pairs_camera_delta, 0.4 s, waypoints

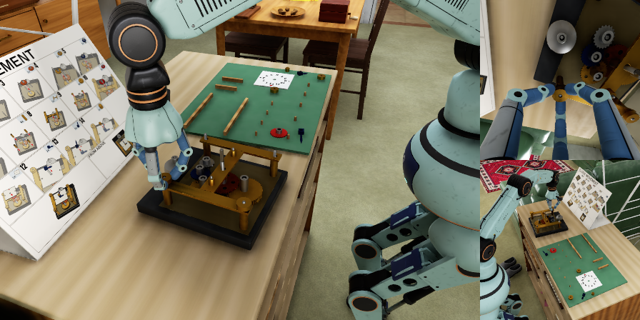R -137 29 632, 2 80 60, 86 30 -42, 20, tips 0 -18 146, 15 8 146, -15 10 145. Base. Camera 500, -1 -79 -61

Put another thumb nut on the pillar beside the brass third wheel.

position x=+0 y=+0 z=+0 rotation rx=+0.2 ry=+36.3 rz=+27.7 grip=-15 thumb thumb_x=+0 thumb_y=+6 thumb_z=-3 index index_x=-11 index_y=-4 index_z=-5 middle middle_x=+10 middle_y=-6 middle_z=-5 | base forward=+0 left=+0 turn_left=+0.0
